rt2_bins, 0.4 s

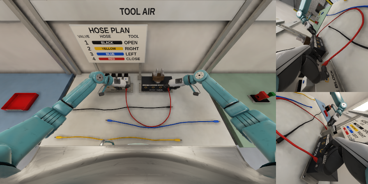R 526 -234 83, 32 7 -95, 11 99 11, 9, tips 19 30 106, 18 64 108, 6 44 65. L 523 108 82, 32 -7 -95, -11 99 -11, 9, tips 19 -31 106, 17 -64 108, 6 -45 65. Base. Head 0 55. Camera 109 -1 636, 57 0 -82, 0 -100 0

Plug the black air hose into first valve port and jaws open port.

0 110 135 133 126 130 77 226 128 128 128 128 128 128 128 128 132 108 185 132 131 133 182 224 128 128 128 128 128 128 128 128 132 128 128 128 128 128
